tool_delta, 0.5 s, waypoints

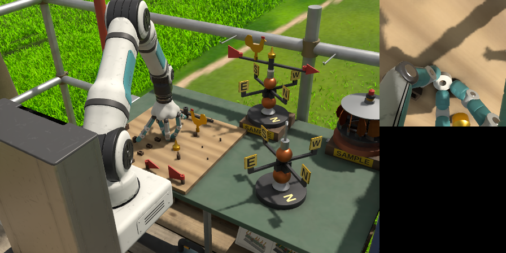R -126 870 1301, 0 100 0, 64 -1 -77, 20, tips 0 -18 147, 111 -36 131, 10 14 148, -11 15 148, -110 -35 132. Base. Camera 901, -3 54 84, 100 5 0

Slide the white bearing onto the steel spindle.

R499500503500500500483t500507496i491502507m497496496r503495497l506502505 B500500500
